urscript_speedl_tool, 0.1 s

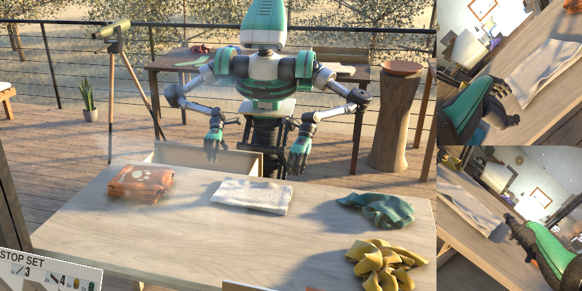R -37 864 1604, -6 90 -42, -14 -43 -89, 0, tips 65 96 80, 14 82 127, 4 83 111, -12 80 121, -25 35 89. L 275 844 1454, -8 99 -12, 48 15 86, 52, tips 15 -13 124, 21 -80 125, 4 -81 125, -12 -81 122, -28 -83 109. Base. Camera 1733, -2 45 89, 100 4 0

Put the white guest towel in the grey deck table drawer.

speedl(in_tool([0.120, 0.138, 0.040, 0.50, -0.08, 0.16]), a=5) # right
rq_move(255) # right
set_thumb([0.000, 0.000, 0.000]) # right
set_index([0.000, 0.000, 0.000]) # right
set_middle([0.000, 0.000, 0.000]) # right
set_ring([0.000, 0.000, 0.000]) # right
set_little([0.000, 0.000, 0.000]) # right
speedl(in_tool([0.042, -0.047, 0.039, -0.01, -0.02, -0.13]), a=5) # left
rq_move(116) # left
set_thumb([0.000, 0.000, 0.000]) # left
set_index([0.000, 0.000, 0.000]) # left
set_middle([0.000, 0.000, 0.000]) # left
set_ring([0.000, 0.000, 0.000]) # left
set_little([0.000, 0.000, 0.000]) # left
set_base([0.000, 0.000, 0.00])
